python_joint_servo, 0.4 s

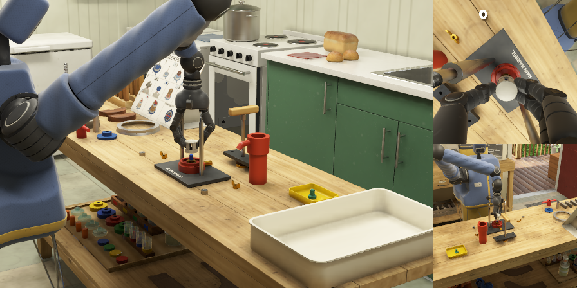R joints 132 23 -118 119 -64 29 41, 628 -39 115, -1 0 -100, -79 61 0, 34, tips 0 -28 176, 15 27 178, -15 30 178. Torso joints 447. Camera -332 -1966 742, 46 84 -28, 88 -48 0
arm.servo_j([2.303, 0.402, -2.051, 2.075, -1.109, 0.507, 0.714])
arm.gripper.move(0.034)
arm.move_thumb(0.000, -0.028, 0.176)
arm.move_index(0.015, 0.027, 0.178)
arm.move_middle(-0.015, 0.030, 0.178)
torso.move(0.447)

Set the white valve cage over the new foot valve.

arm.servo_j([2.276, 0.402, -2.057, 2.083, -1.101, 0.474, 0.720])
arm.gripper.move(0.019)
arm.move_thumb(0.000, -0.023, 0.175)
arm.move_index(0.015, 0.022, 0.177)
arm.move_middle(-0.015, 0.026, 0.177)
